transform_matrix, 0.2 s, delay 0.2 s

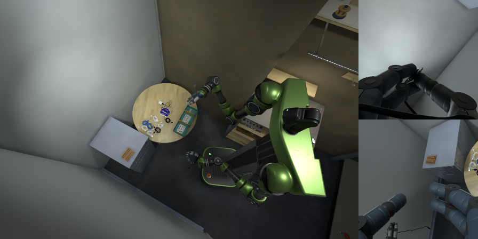R 495 -298 796, 69 46 -55, -1 -76 -65, 30, tips 0 -24 145, 12 23 146, -12 23 146. L 467 64 605, 93 -36 6, 35 82 -45, 0, tips 0 3 145, 12 -11 148, -12 -1 146. Base. Camera 523 303 1984, 3 -36 -93, -99 -10 1
right matrix: 0.719 -0.014 0.695 0.495 -0.462 -0.756 0.464 -0.298 0.519 -0.655 -0.550 0.796; gripper: 0.030; thumb: 0.000 -0.024 0.145; index: 0.012 0.023 0.146; middle: -0.012 0.023 0.146
left matrix: -0.115 0.347 0.931 0.467 -0.442 0.821 -0.361 0.064 -0.889 -0.453 0.059 0.605; gripper: 0.000; thumb: 0.000 0.003 0.145; index: 0.012 -0.011 0.148; middle: -0.012 -0.001 0.146
base: 0.000 0.000 0.000

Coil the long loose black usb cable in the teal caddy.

right matrix: 0.719 -0.014 0.695 0.494 -0.463 -0.756 0.464 -0.298 0.519 -0.655 -0.550 0.796
left matrix: -0.024 0.295 0.955 0.469 -0.293 0.912 -0.289 0.067 -0.956 -0.286 0.064 0.604; thumb: 0.000 -0.003 0.142; index: 0.012 -0.001 0.145; middle: -0.012 0.003 0.144
